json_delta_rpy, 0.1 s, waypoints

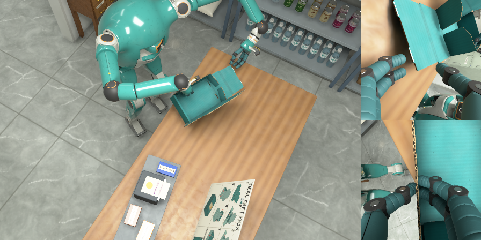R 475 -21 107, -22 40 -89, 96 -7 -27, 0, tips 0 -12 144, 12 2 145, -12 2 146. L 490 299 74, 11 -79 -60, -13 -61 78, 45, tips 0 32 145, 12 -30 146, -12 -30 147. Base. Camera 1136 -655 1572, -33 30 -89, 62 79 4

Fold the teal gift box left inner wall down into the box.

{"right": {"position": {"x": 2.2, "y": -0.8, "z": -1.2}, "rotation": {"roll": 0.1, "pitch": -0.1, "yaw": 0.1}, "thumb": {"thumb_x": 0.0, "thumb_y": 20.0, "thumb_z": -10.0}, "index": {"index_x": 0.0, "index_y": -13.6, "index_z": -7.1}, "middle": {"middle_x": 0.0, "middle_y": -17.9, "middle_z": -10.0}}, "left": {"position": {"x": 1.4, "y": -0.9, "z": -0.9}, "rotation": {"roll": 0.1, "pitch": 0.1, "yaw": 0.0}, "grip": 0.35, "thumb": {"thumb_x": 0.0, "thumb_y": -0.3, "thumb_z": 0.1}, "index": {"index_x": 0.0, "index_y": -0.7, "index_z": 0.3}, "middle": {"middle_x": 0.0, "middle_y": -0.4, "middle_z": 0.1}}, "base": {"forward": 63.2, "left": -55.7, "turn_left": -2.0}}
